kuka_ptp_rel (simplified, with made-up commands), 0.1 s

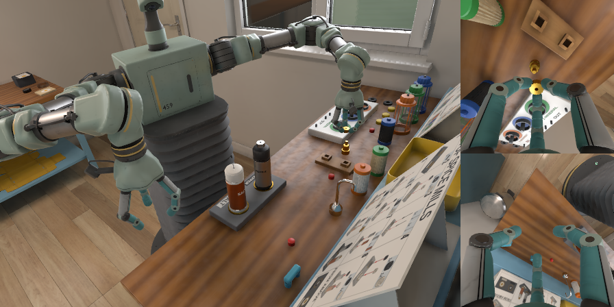R joints 105 44 -89 94 -123 124 71, 515 -258 236, 0 0 -100, -43 90 0, 60, tips 0 -38 146, 33 19 146, -33 19 146. L joints 112 76 -118 103 -117 98 -107, 417 471 102, 0 0 -100, -23 -97 0, 19, tips 0 16 146, 15 -9 146, -16 -9 146. Torso joints 323. Base. Camera 1023 -326 680, -73 39 -56, 54 84 -11

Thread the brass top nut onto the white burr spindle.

R: GRIP(60.6)
L: PTP_REL {A1 1.47, A2 -1.65, A3 -0.64, A4 1.93, A5 0.81, A6 0.17, A7 7.46}
L: GRIP(3.9)
